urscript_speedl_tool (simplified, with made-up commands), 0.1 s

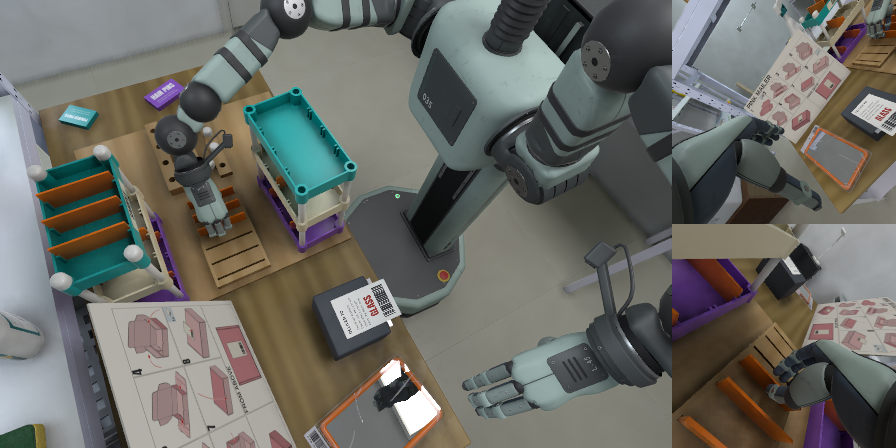R -180 722 349, 0 100 1, 46 1 -89, 13, tips 13 27 104, 18 52 105, 4 53 105, -10 52 102. L 239 458 38, 0 100 0, 91 0 41, 81, tips 13 10 103, 18 -89 104, 3 -89 105, -11 -90 102. Base. Camera 1576, 7 90 44, 100 -8 0

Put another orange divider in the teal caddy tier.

right: speedl(in_tool([0.000, -0.002, 0.010, 0.00, 0.00, 0.00]), a=5)
right: rq_move(227)
right: set_thumb([0.000, 0.000, 0.000])
right: set_index([0.000, 0.000, 0.000])
right: set_middle([0.000, 0.000, 0.000])
right: set_ring([0.000, 0.000, 0.000])
left: speedl(in_tool([0.000, 0.000, 0.000, 0.00, 0.00, 0.00]), a=5)
left: rq_move(0)
left: set_thumb([0.000, 0.000, 0.000])
left: set_index([0.000, 0.000, 0.000])
left: set_middle([0.000, 0.000, 0.000])
left: set_ring([0.000, 0.000, 0.000])
set_base([0.000, 0.000, 0.00])
